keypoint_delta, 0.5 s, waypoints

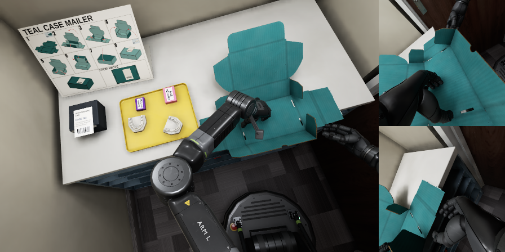R 435 844 254, -88 24 41, 47 62 63, 45, tips 15 17 124, 21 77 125, 4 77 125, -12 77 121, -27 79 109. L 164 821 291, -13 99 -5, -91 -14 -40, 70, tips 15 -4 124, 21 -89 125, 4 -90 125, -13 -90 122, -28 -92 108. Base. Camera 1704, -10 94 32, 99 10 0

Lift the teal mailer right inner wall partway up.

R487440521502511500506505503t500499500i500500500m500500500r500500500l500500500 L500511499489495495497502497t500500500i502500500m499498502r500499500l500501500 B500500500
